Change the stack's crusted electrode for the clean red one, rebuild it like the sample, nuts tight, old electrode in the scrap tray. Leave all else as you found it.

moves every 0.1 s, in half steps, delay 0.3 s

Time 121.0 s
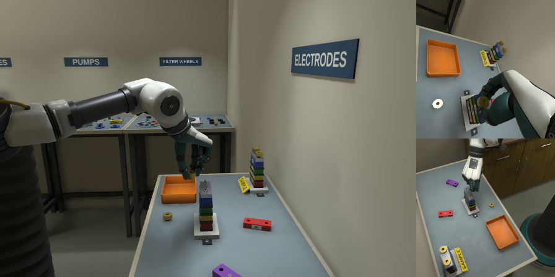C515 R492570424500600499569501572018t515528624i524561625m506561625r490543556l478542551e404525371

R458534493503562501500
R459542490500566500500
R460556489500564500500
R469574492500552500500
R477586494500536500500
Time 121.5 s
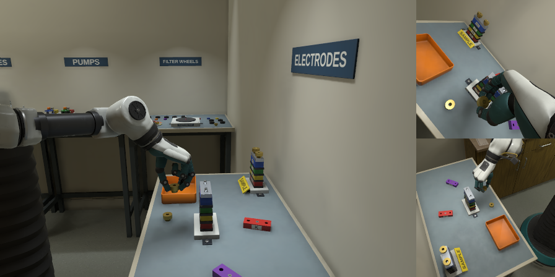C515 R481579422500600500596500527018t515528624i524561625m506561625r490543556l478542551e394525364

R487584500498520501500
R495570503t501513497i499495498
R499546503t501510498i500496499m499494498
R500524500
R500508500
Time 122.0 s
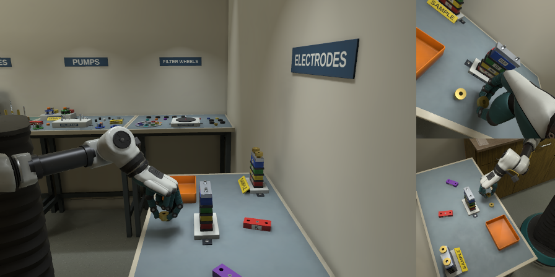C515 R476599420500600500600500498018t515528624i524561625m506561625r490543556l478542551e382551379

hold
hold
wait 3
R499496503
hold
hold
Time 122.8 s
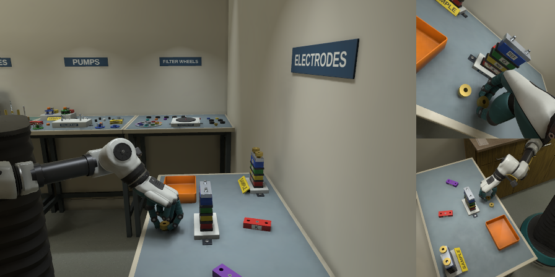C515 R476603420500600500600500498018t515527624i524561626m506561625r490543556l478542551e381553381

hold
R499498503t501506498i499498499m500496498
Rt500501500i500499500m500499500
Rt500498500i500502500m500502500
Rt500497500i500504500m500504500
Rt500493500i500511500m500509500r500499501l500499501
Rt500490500i500513500m500513500r500499502l501497503
Rt500494500m500510500r500498506l500498505
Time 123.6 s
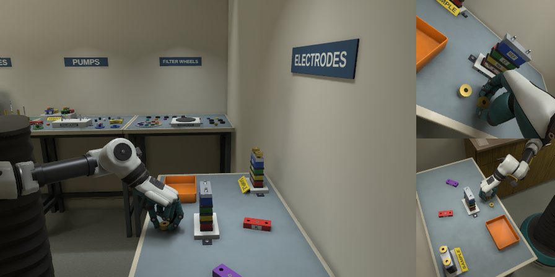C515 R476603420500600500600500498023t515525625i524563626m506563625r490543556l478542551e381553382

Rt500498500r500499504
Rr500497504
Rt500501500m501500500r500498503l501500502
R501492502r500499503
R499476503l501500502
